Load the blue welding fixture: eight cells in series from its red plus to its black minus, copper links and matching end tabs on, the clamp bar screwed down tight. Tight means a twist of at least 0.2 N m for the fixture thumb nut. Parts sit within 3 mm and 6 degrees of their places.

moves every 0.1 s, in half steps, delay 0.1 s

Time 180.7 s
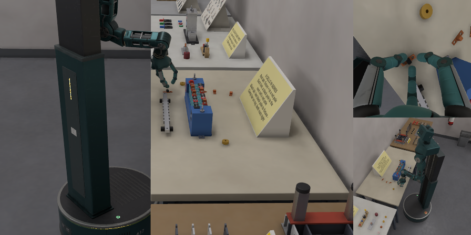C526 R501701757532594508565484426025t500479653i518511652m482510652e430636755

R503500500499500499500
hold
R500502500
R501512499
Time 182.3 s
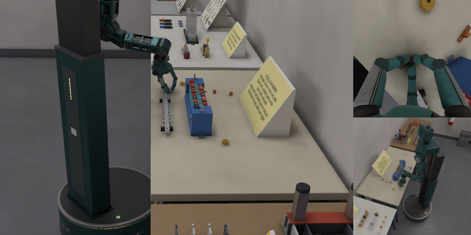C526 R502707756534594507565483426012t500485653i509505653m484509652e431636755

Rt500502499i498499498m503499499
Rt500506498i494497496m507496497
Rt500509496i491495493m512493494
R500498500t500507497i494497496m508495496
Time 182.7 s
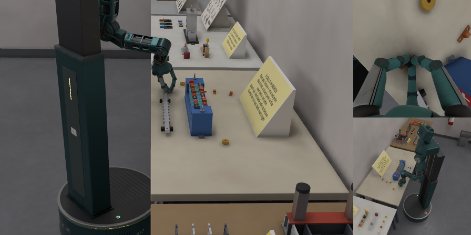C526 R502707756534594507565483426007t500486652i504502650m485509652e431636755

R500484500t500505498i498499499m507496497
R501468496500502500500t500506497i498499498m508496496
R506458476499516501500
R513454453497530503500i497498498
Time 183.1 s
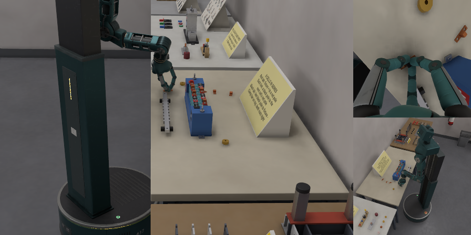C526 R502703756534594507564483425006t500486652i503502650m486508652e430636755

R520452424497548506500
R525452401497560506500
R527454384497568506500t500507497i496498498m509494495
R529456378496570504500t500508496i495497497m510494494
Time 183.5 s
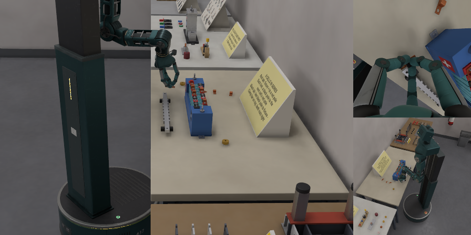C526 R507692735529595491527483405005t500486652i503502649m486508652e437637755

R529458375496568504500t500509496i494497497m511493494
R526460375496564504500m511493494
R528460374497562503500m511493494
R531460374499560501500m511493494
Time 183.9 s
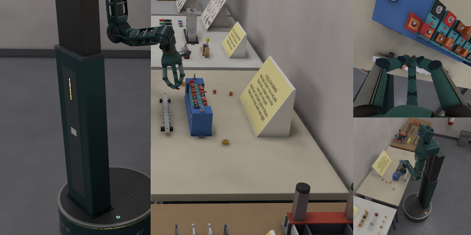C526 R511684711520596479486482403005t500487652i502501650m486508652e448636746

R535462375497560500500
R539464376497560497500
R546468377497560494500
R552474383495558493500
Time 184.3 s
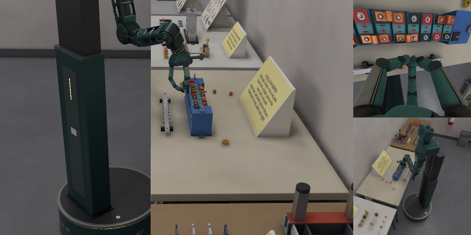C526 R519676685510596472446482418005t500487652i502501650m486508652e461632731

R553486397495552493500
R549498413494544492500
R534514444495528493500
R520524472496514496500m510492494
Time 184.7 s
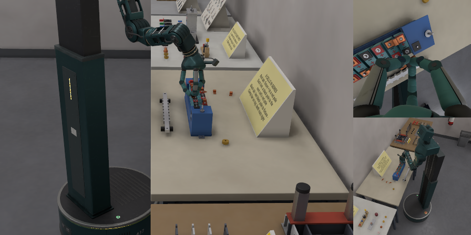C526 R530675663503595468419483444005t500487652i502501650m486508652e469625720

R507518493t500509495m510492494
R503506500499500499500m510492494
Rm510492494
Rm510492494
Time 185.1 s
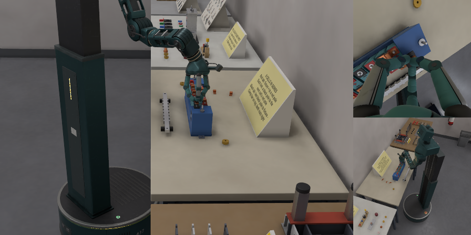C526 R531677662503594467417484446004t500487652i502501650m486508652e470625720

Rm510492494
R500502500499498499500m510492494
R500504500499496499500m510492494
R500504500501496499500m510492494
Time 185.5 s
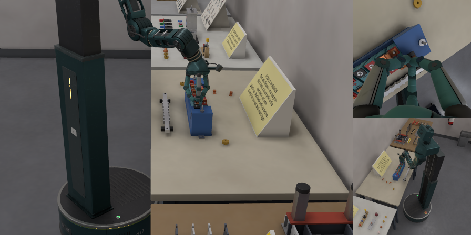C526 R531678662504594466418484445004t500487652i502501650m486508652e470625720

R499504499501496499500m510492494
R499506499500496500500m510492494
R500510500500496500500m510492494
R500512500m510492494
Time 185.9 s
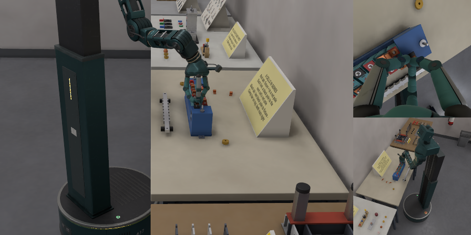C526 R531679661506594467420484442004t500487652i502501650m486508652e469625720

R500512500m510492494
R500508500m510491494
Rm510491494
Rm510491494
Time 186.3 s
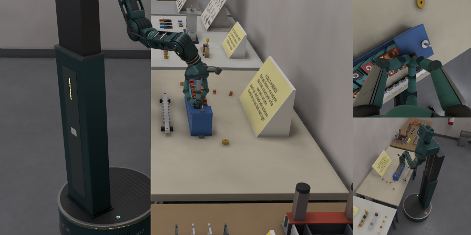C526 R531681661506594467420485442004t500487652i502501650m486508652e469625720

R500500500m510491494
Rm510491494
Rm510491494
Rt500504498i498499498m505495497
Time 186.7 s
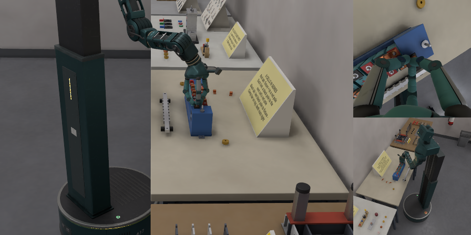C526 R531681661506594467420485442004t500487652i502501650m486508652e469625720

R500502500t500501500i499500500m501500500
Rt500499500i501500500m499500500
Rt500498500i502501500m499501500
Ri502501500m498501500
R500500500t500497500i503502500m498501500
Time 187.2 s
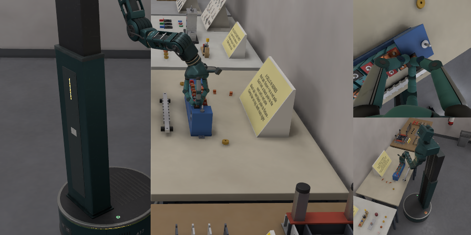C526 R531681661506594467420485442008t500485652i503502650m484509652e469625720

R500490500t500496500i503502501m496502500
R500474500t500497500i504502501m497501500
R502462510501498501500t500498500i510506502m497502500
R508456526503492506500t500499500i510506502m499500500
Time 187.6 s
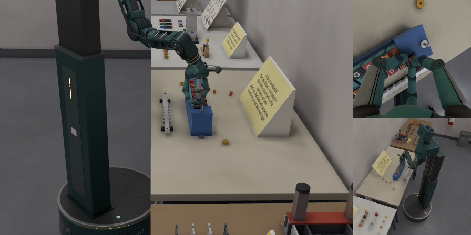C526 R531678661506594467420485442016t500481652i507504650m481511652e470625720

R517462556508484512500t500499500i509505501m501500500
R526472588512476519500i505503501m502499500
R528486612513470525500t500499500
R530496625511466526500
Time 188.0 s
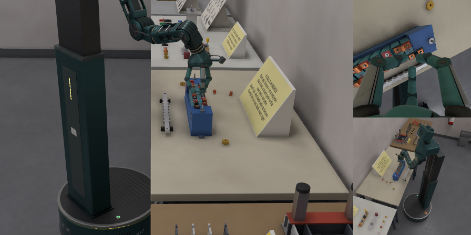C526 R535670679499597474433480429024t500480652i517510652m482511652e475624723

R529502629511464526500
R526506629510464525500
R525508630511466524500
R522510631511466521500
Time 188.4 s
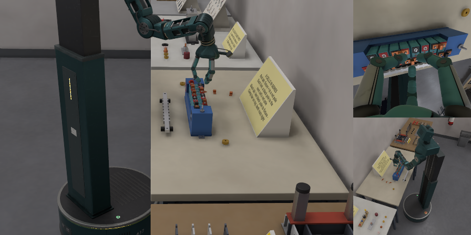C526 R540671703488597478455475414024t500479652i517510652m482510652e482623732

R518512629509466519500
R515516630509466519500
R512520630508464521500
R505528626508462521500
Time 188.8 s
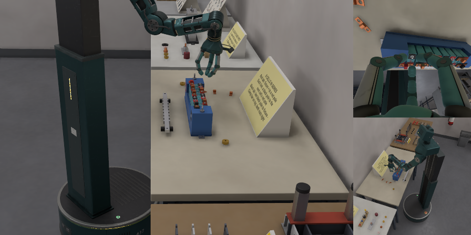C526 R543674730479596480481476405024t500479652i517510652m482510652e489621742

R496540615509460519500
R491552594509464514500
R488554567507472507500
R489544542506482503500
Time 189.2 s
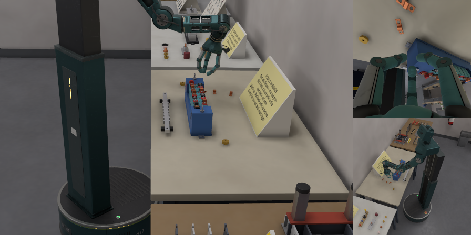C526 R542683752473594478511480403024t500479652i517510652m482510652e494618751

R493528523506490500500
R498512509
hold
R501500499500500500500
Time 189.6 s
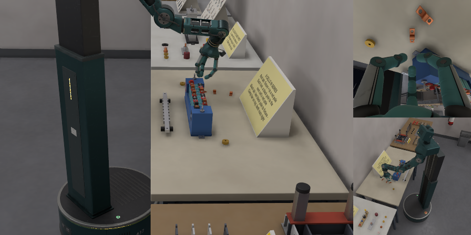C526 R541688757474594479517483403024t500479652i517510652m482510652e494618752

hold
hold
R500504500
R500518500e500518500
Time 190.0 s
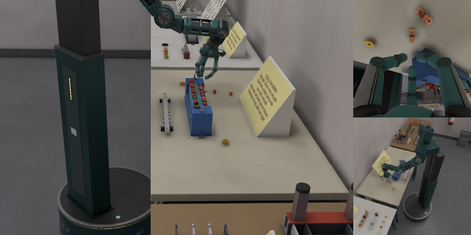C526 R541688757474594478517483403024t500479652i517510652m482510652e495618752

R500534500e500536500
R500546500e500546500
R500548500e500544500
R500542500e500544500
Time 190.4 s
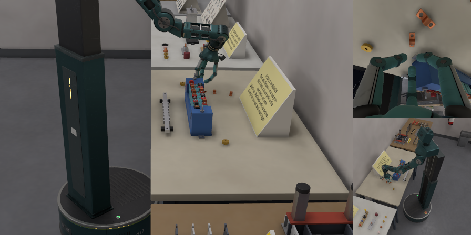C526 R541696757474594478517483403024t500479652i517510652m482510652e495626752

R500528500e497538500
hold
hold
hold
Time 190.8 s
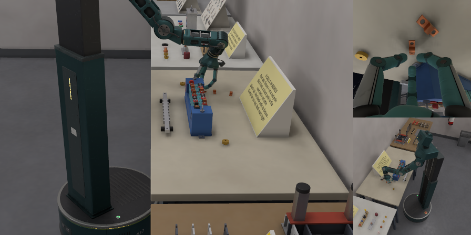C526 R541701757474594478517483403024t500479652i517510652m482510652e494631752

hold
hold
R500514500
R500526500
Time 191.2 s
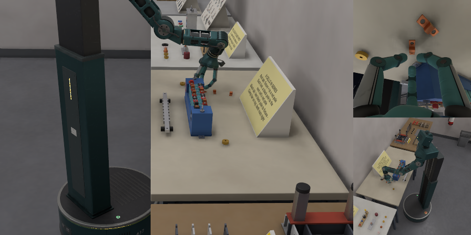C526 R541702757474594478517483403024t500479652i517510652m482510652e495631752

R500530500
R501524501t500502500i498499500m501499500
R500514500501500501500t500504500i496498500m503498500
R500506500
